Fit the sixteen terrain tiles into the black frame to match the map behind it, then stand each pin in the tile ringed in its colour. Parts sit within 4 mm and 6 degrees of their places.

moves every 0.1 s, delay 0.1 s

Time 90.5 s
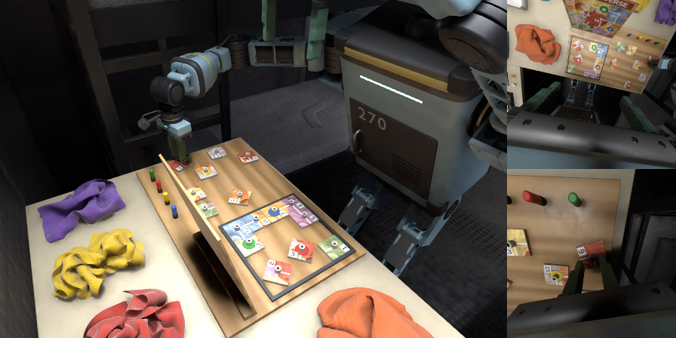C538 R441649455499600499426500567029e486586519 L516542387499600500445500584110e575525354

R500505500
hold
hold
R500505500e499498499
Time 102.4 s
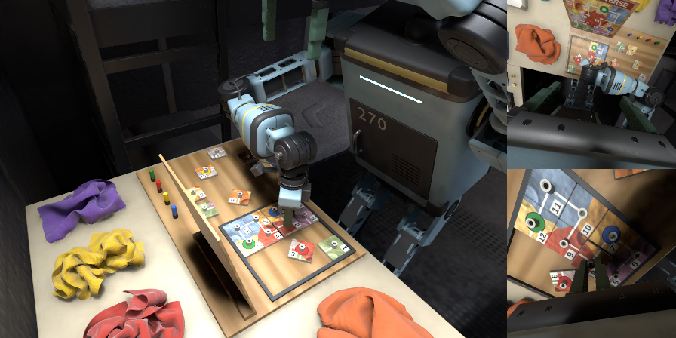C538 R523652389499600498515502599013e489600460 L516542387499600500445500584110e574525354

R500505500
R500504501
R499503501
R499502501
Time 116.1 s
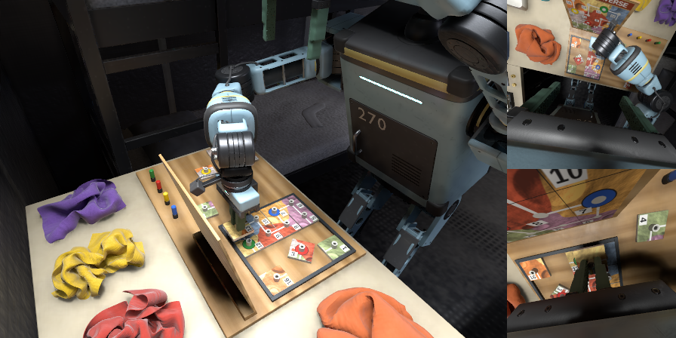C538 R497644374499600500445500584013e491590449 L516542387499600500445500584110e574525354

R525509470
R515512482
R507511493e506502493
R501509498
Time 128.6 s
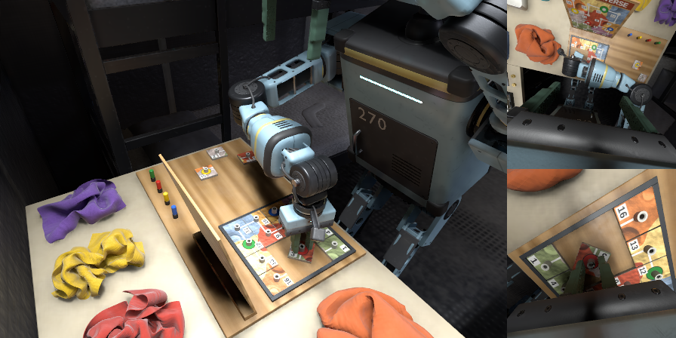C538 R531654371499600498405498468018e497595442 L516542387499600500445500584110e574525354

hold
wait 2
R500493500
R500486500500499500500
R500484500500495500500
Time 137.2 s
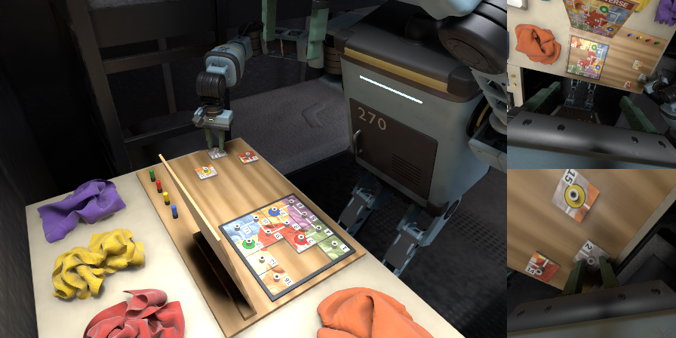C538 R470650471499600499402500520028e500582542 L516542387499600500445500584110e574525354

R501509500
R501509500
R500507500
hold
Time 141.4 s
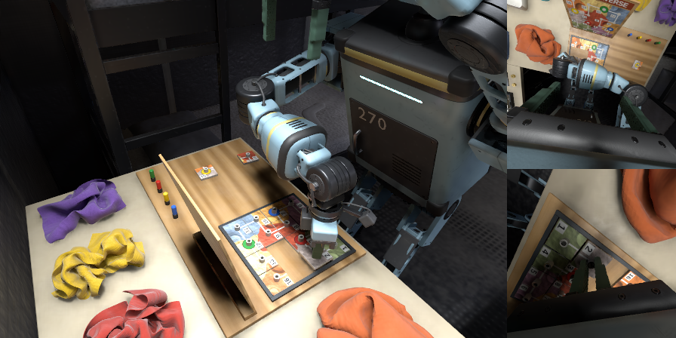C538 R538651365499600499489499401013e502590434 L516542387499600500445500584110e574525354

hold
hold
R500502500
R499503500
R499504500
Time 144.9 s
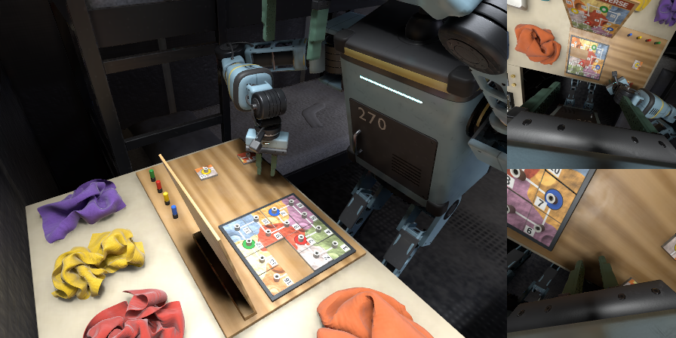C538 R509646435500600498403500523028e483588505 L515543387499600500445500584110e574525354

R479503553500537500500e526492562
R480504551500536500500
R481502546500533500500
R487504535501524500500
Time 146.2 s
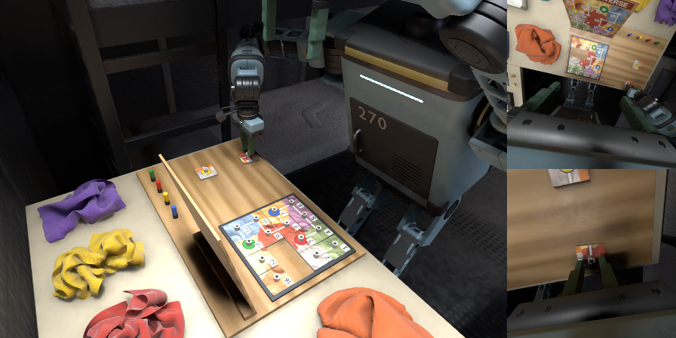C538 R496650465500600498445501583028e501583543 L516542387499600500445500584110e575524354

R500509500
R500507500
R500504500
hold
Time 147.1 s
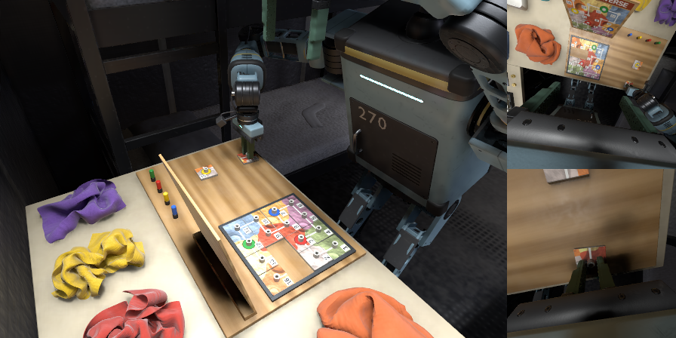C538 R496654465500600499445501583013e500585542 L516542387499600500445500584110e575524354

hold
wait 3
R500493500
R500486498
R502484492
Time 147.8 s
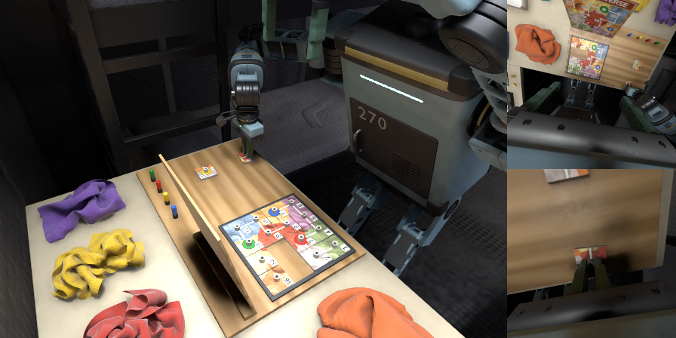C538 R496652465499600499445501583013e500584542 L515543387499600500445500584110e575524354

R504486483
R507488467500499500500
R509490453500498500500e469505453
R511492445500498500500
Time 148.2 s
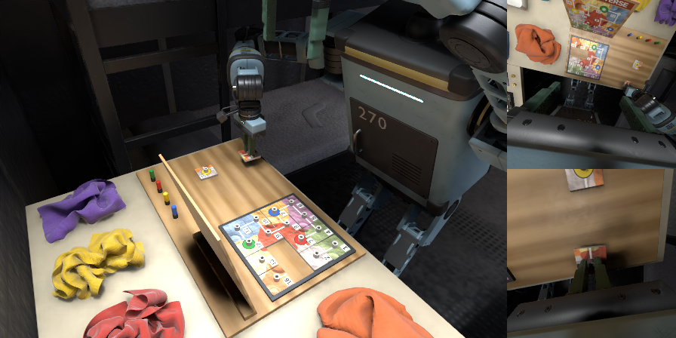C538 R499646455500600499444501583013e491586529 L516542388499600500445500584110e574525354

R512495442500498500500
R513497441500498500500
R513498441500498500500
R513499441499498500500e492503435
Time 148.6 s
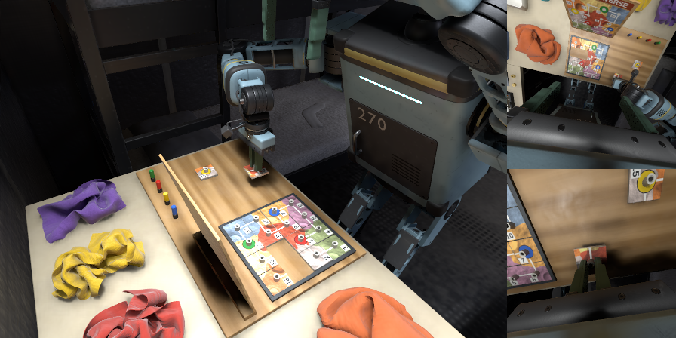C538 R505644429500600500441500581013e482589500 L516542387499600500445500584110e574525354

R513500441499498500500e497501437
R512501441499497500500e503502437
R513502441e507503440
R512502441499498500500
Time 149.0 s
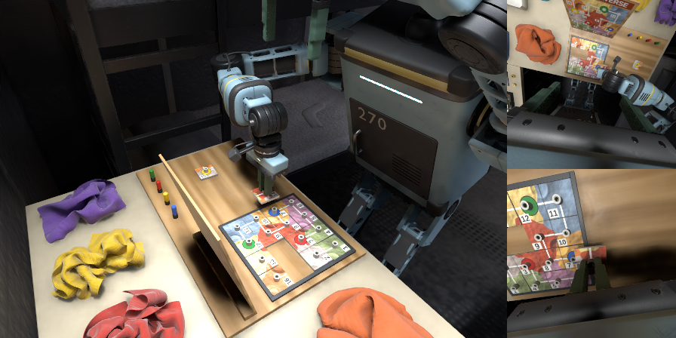C538 R511644403500600500439500579013e483590472 L516542387499600500445500584110e574525354

R512503442500498500500
R512503444499498500500
R511505450499498500500
R508508464
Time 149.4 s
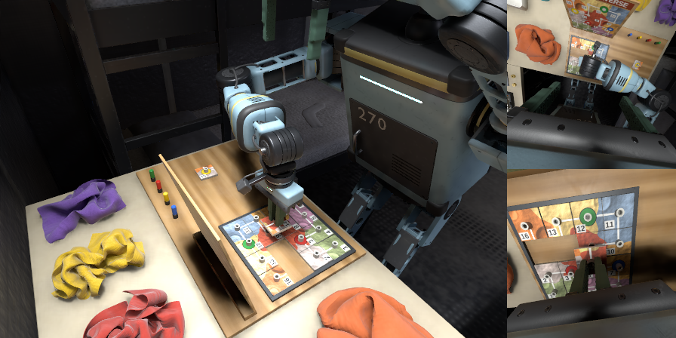C538 R517646378500600500437500577013e492591449 L516542387499600500445500584110e574525354

R504511478499499501500
R500511490
R499509497
R500506500
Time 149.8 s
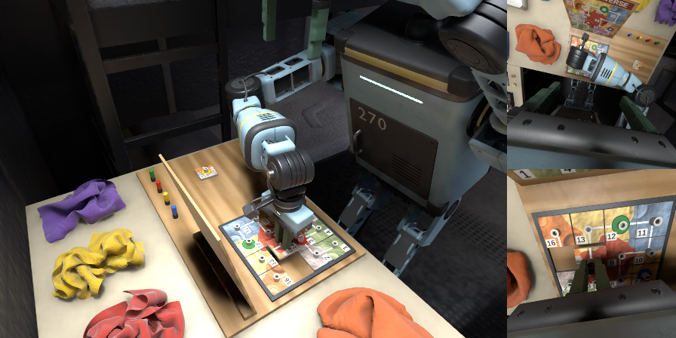C538 R519649370499600499436500577013e495593444 L516542387499600500445500584110e574525354

hold
hold
hold
hold
R500502501
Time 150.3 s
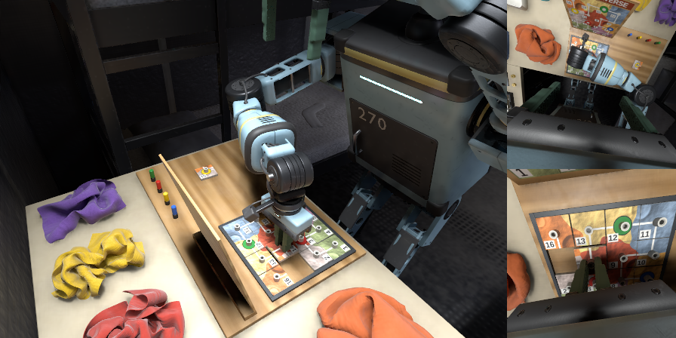C538 R519651369499600499436500576013e495594444 L516542387499600500445500584110e574525354

R500503501501500499500
R500504501e500498500
R500504500
R499504500
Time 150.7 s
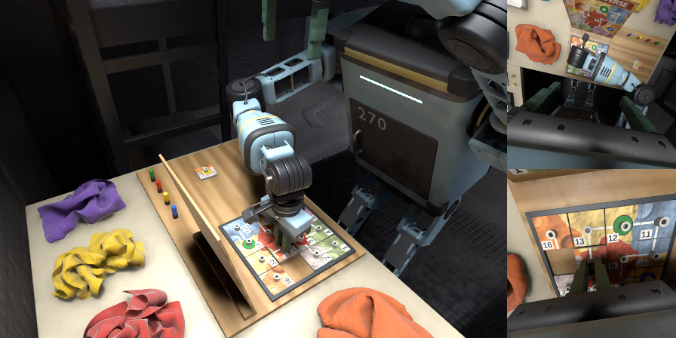C538 R519652370500600500436500576013e495594444 L516542387499600500445500584110e575525354

R500505501
R499503502
R499502501
hold
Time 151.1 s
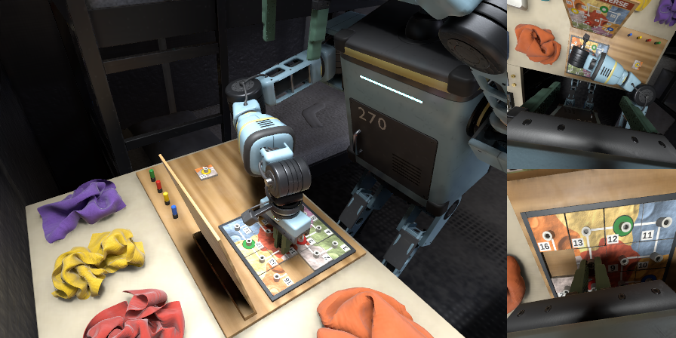C538 R519654370500600500436500576013e495595445 L516543387499600500445500584110e574525354

hold
hold
R500500501500500500515
hold
hold
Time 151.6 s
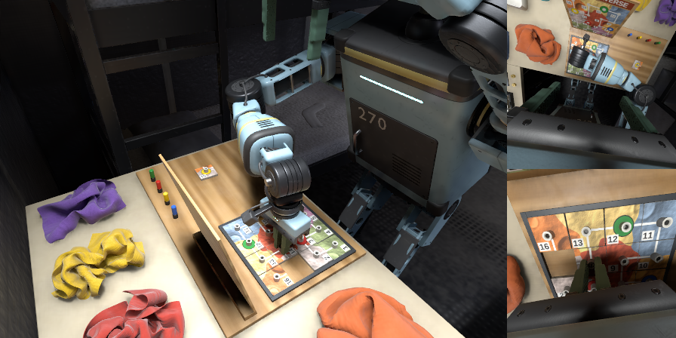C538 R519654370500600499436500576020e495595445 L516543387499600500445500584110e574525354

hold
hold
hold
R500491499
R499483500
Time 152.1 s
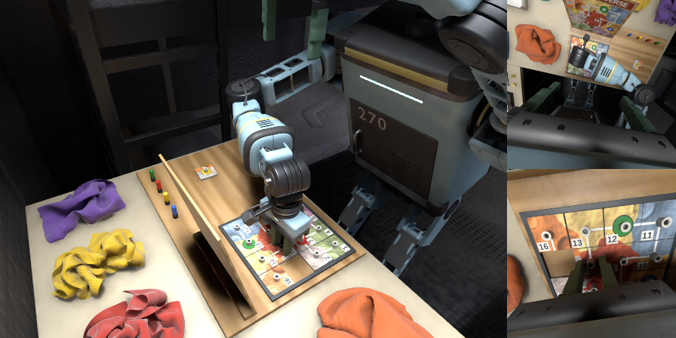C538 R519653370500600500436500576028e495594445 L515543387499600500445500584110e574525354

R496484505500501500500
R491490514500503500500
R482493526500506500500
R474495536500509500500
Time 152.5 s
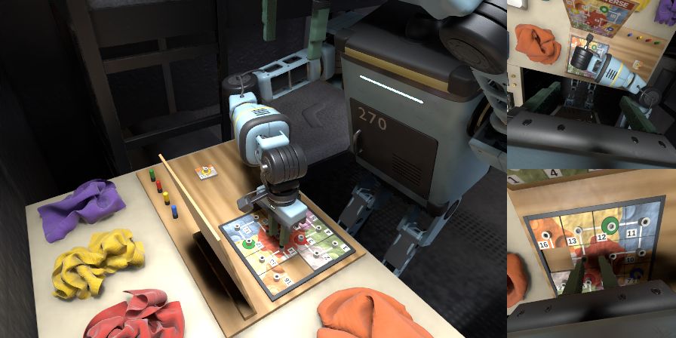C538 R514647376500600499439500579028e491592451 L516543387499600500445500584110e574525354

R469496542500511500500e481496545
R468497545500511500500e483495548
R468497546500511500500e486496550
R469498546500511500500e490497550
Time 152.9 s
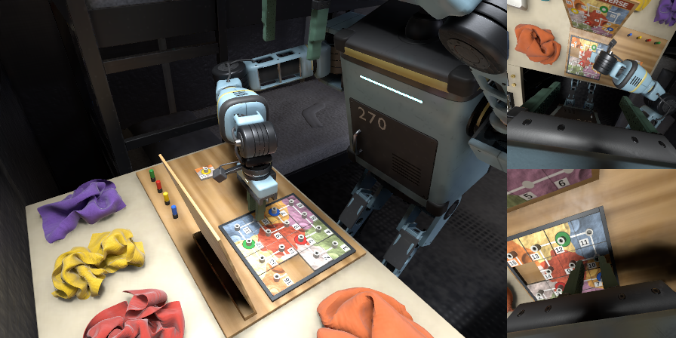C538 R502646393500600499452501588028e484591467 L515543387499600500445500584110e574525354

R468499546500511500500
R468500546501511500500
R468501546501511500500
R468502546500511500500
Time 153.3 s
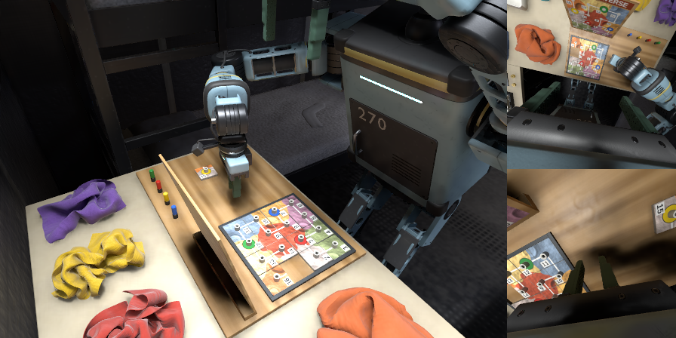C538 R485646416500600499469501595028e481590494 L516542387499600500445500584110e574525354

R468503546500512500500e506495544
R468504546500512500500e508494541
R469504543500511500500e509495536
R473505540501509500500
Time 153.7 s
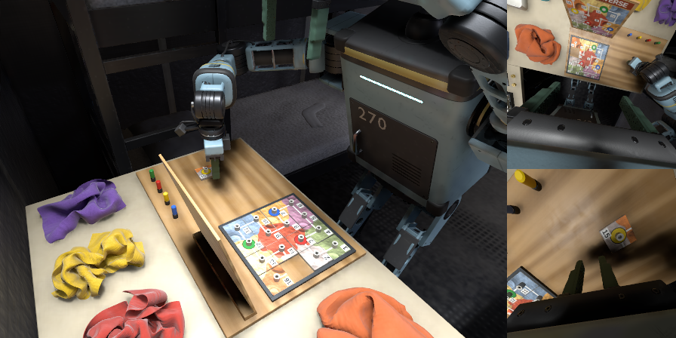C538 R472647433500600499485501599028e484588509 L516542387499600500445500584110e575525354

R480503529500507500500
R488503517500504500500
R494505507
R498506502500501501500
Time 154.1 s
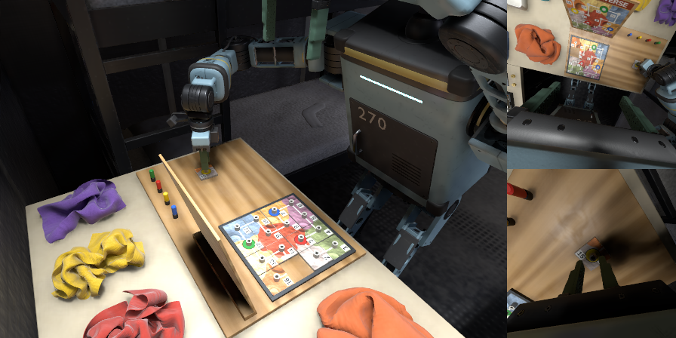C538 R464649444500600499493501600028e487588519 L516542387499600500445500584110e574525354

R500505500
hold
hold
hold
R500505500
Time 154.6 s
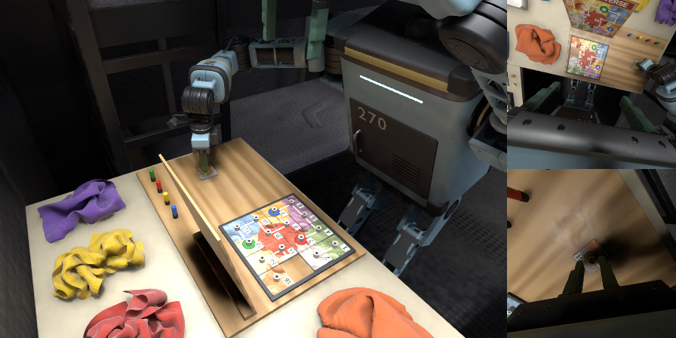C538 R464650444499600499494501600028e487588519 L516542387499600500445500584110e574525354

R501509501
R501509501501500500500
R500507500
hold
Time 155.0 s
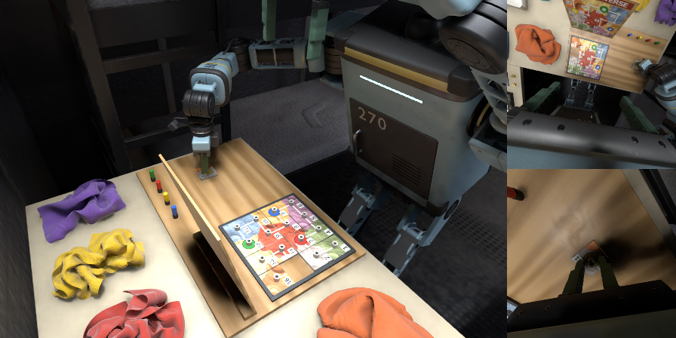C538 R464653445499600499494501600028e487589519 L516542387499600500445500584110e574525354

hold
R500500500500500500479
hold
hold
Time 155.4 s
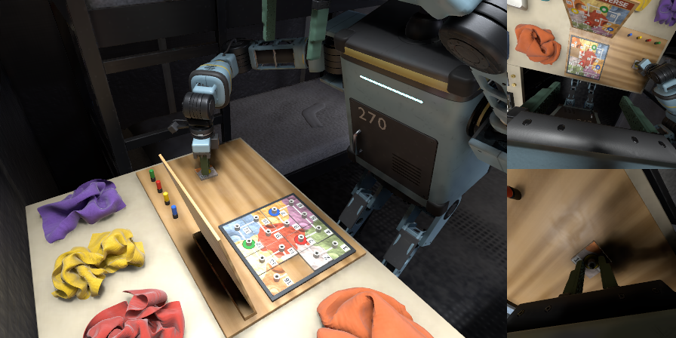C538 R464654444499600499494501600020e487590519 L516542387499600500445500584110e574525354

hold
hold
hold
R500494501
R501487500500499500500
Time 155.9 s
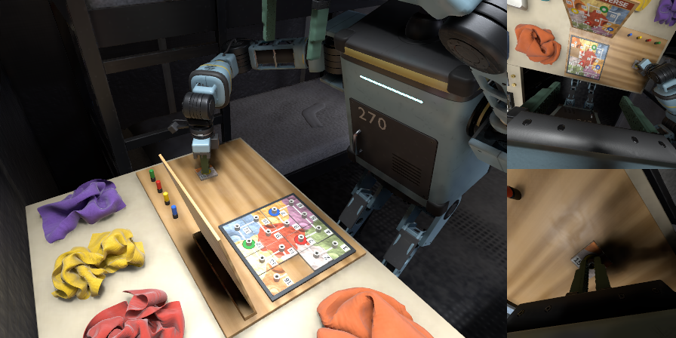C538 R464654444499600499494500600012e487590519 L516543387499600500445500584110e574525354

R504484494500497500500
R509485486500493500500
R518487473500486500500
R525490462500480500500e490497471
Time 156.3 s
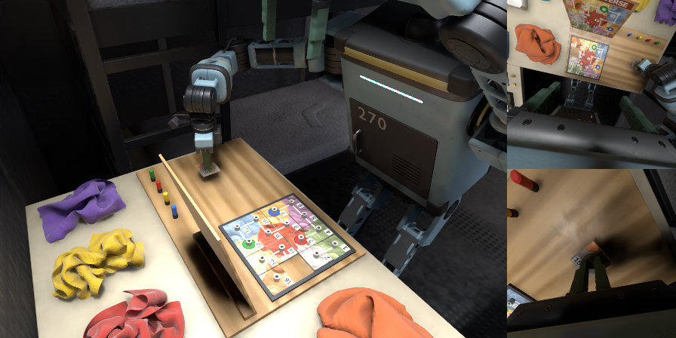C538 R469647438499600499482501598012e485588515 L516542388499600500445500584110e574525354

R530493456500477500500e489498463
R532495453500475500500e491501458
R532497453500475499500e493502455
R531497452500475500500e495500453
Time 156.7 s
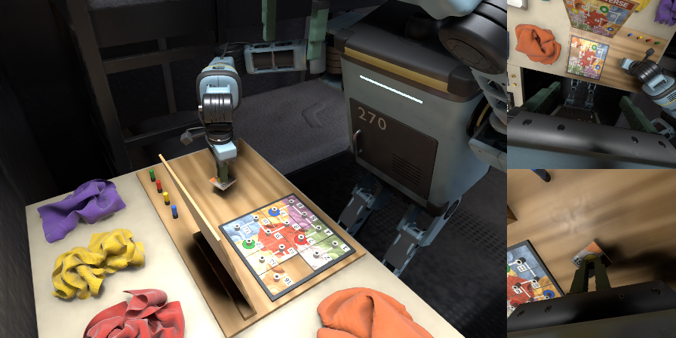C538 R483644418499600499448500585012e481588497 L516542387499600500445500584110e575524354

R533499452500474500500
R533499452499474500500
R532500453499475500500
R532501453500475500500
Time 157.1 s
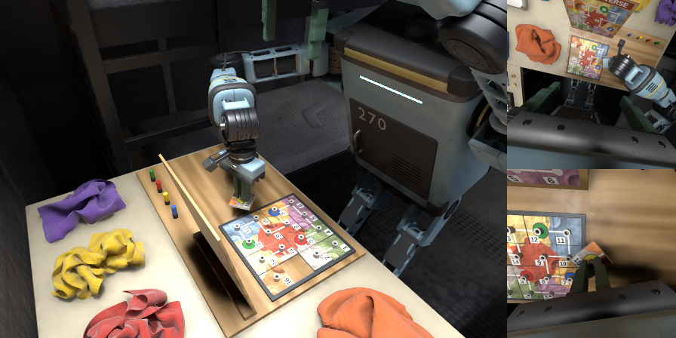C538 R498644398499600499419500558012e482589474 L516542387499600500445500584110e574525354

R532501453500475500500e513498449
R532502453500475500500e516497450
R532502452499475500500e520499450
R533504453499475500500e524501452
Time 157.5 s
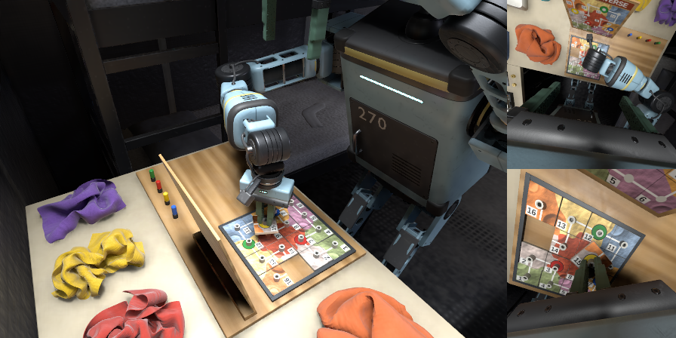C538 R513645377499600499403499523012e490589452 L515543387500600500445500584110e574525354

R531502455499476500500e527499455
R528504460500478500500e527500460
R520508471500484500500
R512511482499491500500
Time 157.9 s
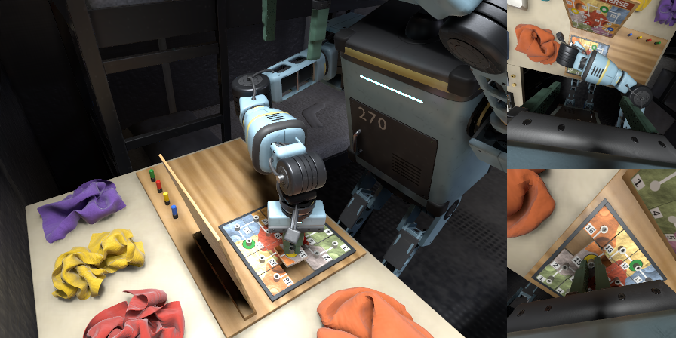C538 R524646361499600500400499493012e499588437 L516543387500600500445500584110e574525354

R505510492499496500500
R501509499
R500505501
R500502500
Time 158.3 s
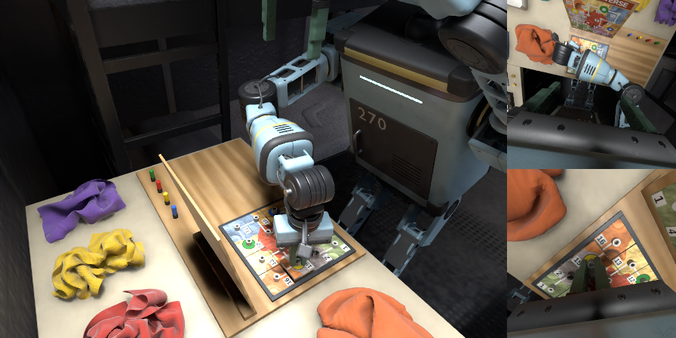C538 R526651358499600499401499487012e503591433 L516542388499600500445500584110e574525354

R500501500
hold
hold
hold
R500501500
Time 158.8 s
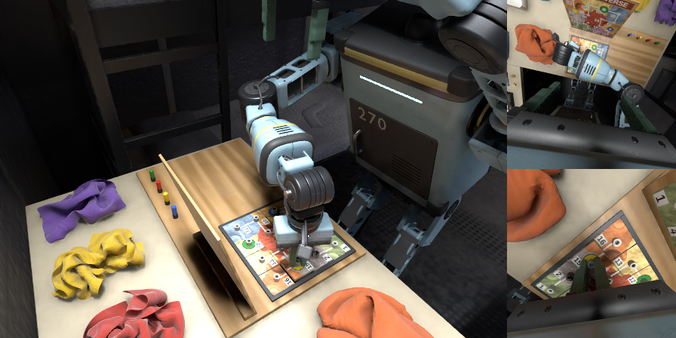C538 R526651358499600499401499487012e503591433 L516542387499600500445500584110e574525354

R500503501
R500504501
R500504500
R500504500
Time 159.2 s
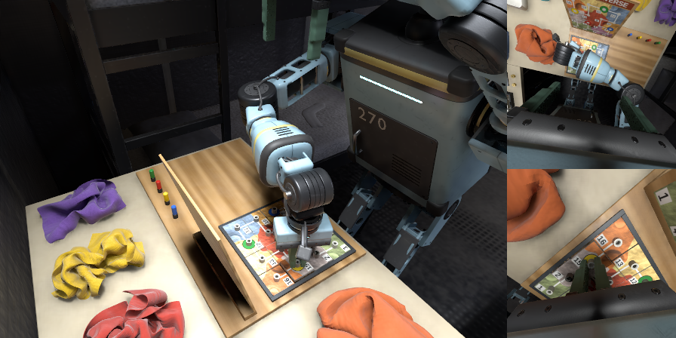C538 R526652358499600499401499487012e504592433 L516542387499600500445500584110e574525354

R500504500
R500503500
R500502500
hold
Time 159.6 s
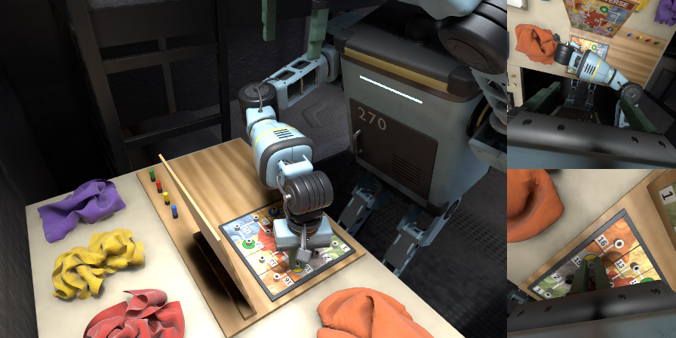C538 R527654358499600499401499487012e504593433 L516542387499600500445500584110e574525354

hold
hold
R500500500500500500516
hold
hold
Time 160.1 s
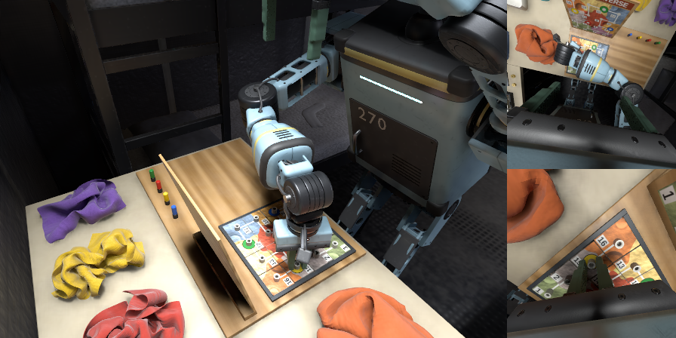C538 R527654358499600499401499487028e504593433 L516542387499600500445500584110e574525354

hold
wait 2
R500492500
R499484500
R497484506
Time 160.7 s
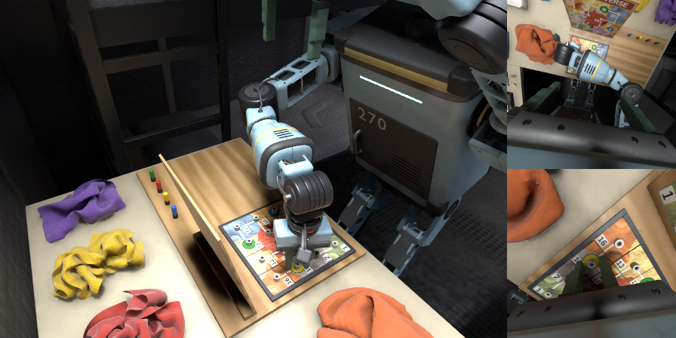C538 R527653358499600499401499487028e504592433 L515543387499600500445500584110e574525354

R493489515
R484493528500501500500e479494526
R476495539e473495537
R470496545500501500500e472497544
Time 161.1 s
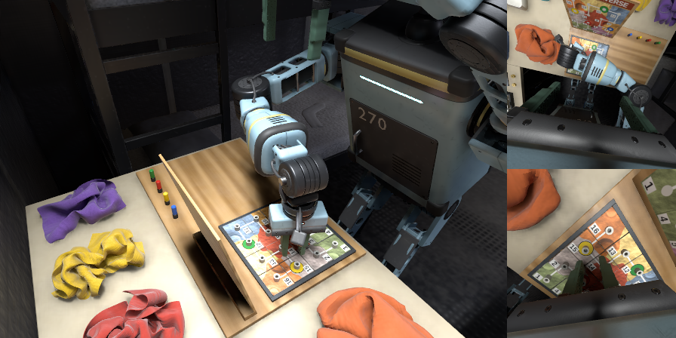C538 R521647367499600498401499488028e494589444 L516542387499600500445499584110e575525354

R467497546e475498547
R462497543501501500500e480497547
R459498540501502500500e484496545
R455500535e488497541
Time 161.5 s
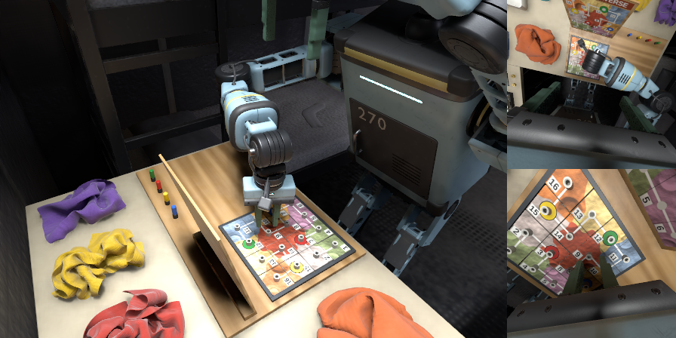C538 R507646384499600498401498489028e486588460 L516542388499600500445500584110e575524354

R451500531500501499500e491497536
R448499524
R446499518501501500500
R444497510501502501500
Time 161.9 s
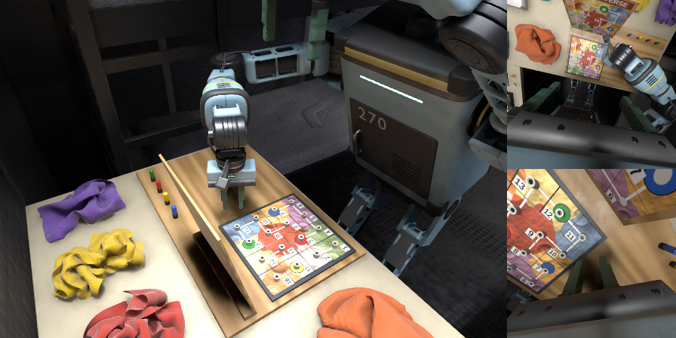C538 R483645398500600499400499491028e482586477 L515543388499600500445500584110e574525354

R443496504500502500500
R445496499
R450497495500501501500
R464498493500501501500
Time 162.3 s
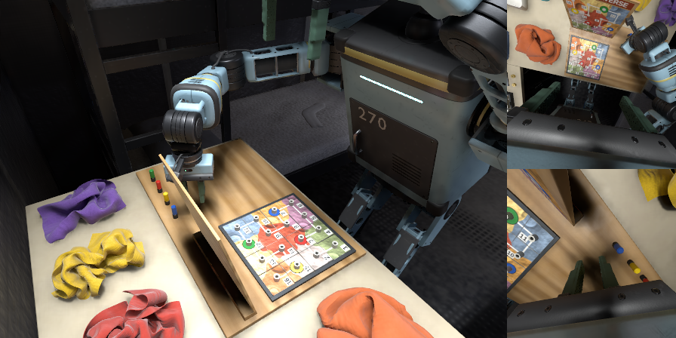C538 R461644400500600499400500493028e482586475 L516542387499600500445500584110e575525354

R479499494e503495484
R491502496
R497505498
R500506499
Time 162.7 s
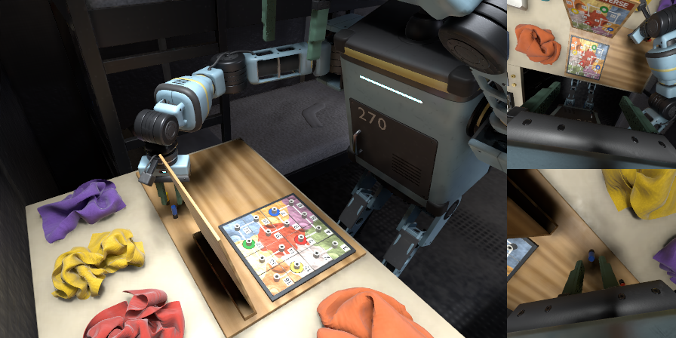C538 R449644397499600500400499494028e483584468 L516543387499600500445500584110e574525354

hold
hold
hold
R500507501
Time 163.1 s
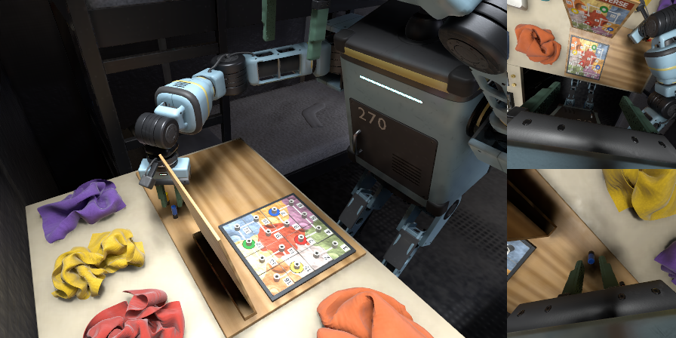C538 R449645397499600500400499494028e484585467 L516542387499600500445500584110e574525354

R500514501
R500514501
R500509500
R501505500
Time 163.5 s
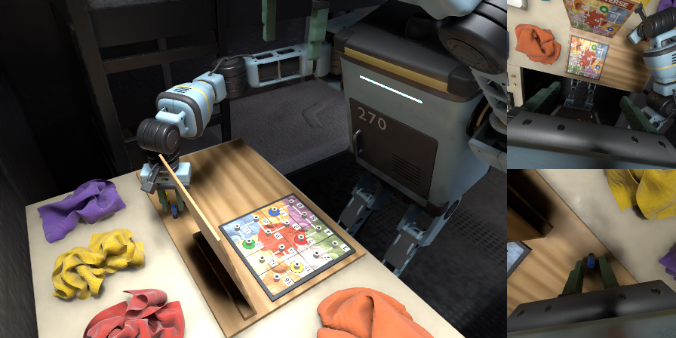C538 R449650398499600500400499494028e484588467 L515543387499600500445500584110e574525354

hold
hold
R500500500500500500478
hold
